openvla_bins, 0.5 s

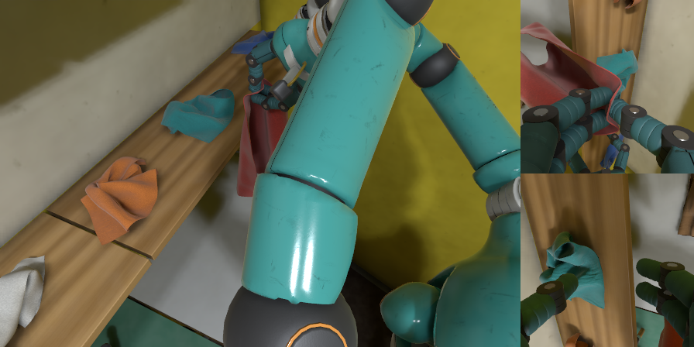R 19 -208 695, -44 40 80, 76 65 9, 50, tips 0 -34 146, 12 33 147, -12 33 147. L 1 -128 477, -50 15 85, -68 -68 -27, 0, tips 0 9 146, 12 -4 146, -12 -3 148. Base. Camera 1659, -7 -70 -71

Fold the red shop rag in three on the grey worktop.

128 128 128 128 128 128 102 128 128 128 128 128 128 128 128 128 128 128 128 128 128 128 0 128 128 128 128 128 128 128 128 128 128 128 128
